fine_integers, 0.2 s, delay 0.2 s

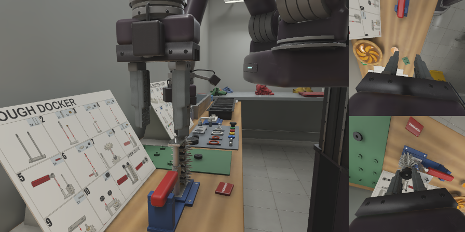R 328 116 167, 1 0 -100, -43 90 0, 28. L 313 420 263, 0 0 -100, -99 11 0, 42. Base. Camera 246 719 326, 16 -97 -19, -99 -16 -2
32827,11632,16691,-6837,30515,23,2828,31331,42007,26345,-20929,23428,-64,4219,0,0,0

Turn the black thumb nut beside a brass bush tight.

32822,11702,16707,-2951,31172,-8,1890,31337,42026,26335,-20932,23428,-66,4219,6,-9,4
